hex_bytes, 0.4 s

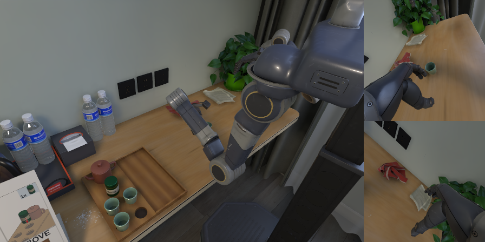R 342 489 1036, 0 100 0, -72 0 69, 96, tips 15 -12 123, 21 106 124, 4 106 125, -13 107 122, -28 104 102. L 95 638 793, 21 98 -8, -31 -1 -95, 62, tips 15 -8 124, 24 -85 125, 6 -85 125, -10 -40 66, -21 -39 60. Base. Camera 1472, 3 61 79, 100 -4 0

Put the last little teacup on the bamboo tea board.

7FC80280280080080000080080080080080080080080080080080080080080080090B46D85476E9529ED596800800800800800800800800800800800800800800800800800800
